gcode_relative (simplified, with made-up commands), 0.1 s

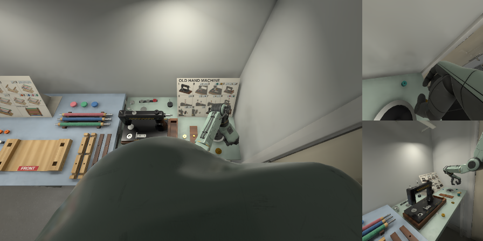R 291 -423 87, -1 1 -100, -94 -35 1, 12, tips 22 34 128, 23 79 130, 8 52 89, -14 48 80. Base. Camera 90 -24 982, 43 -17 -89, -36 -93 0

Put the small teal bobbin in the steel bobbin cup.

G91 G1 X-3.7 Y-12.0 Z-9.5 A-0.1 B-0.2 C-2.3 S12.4
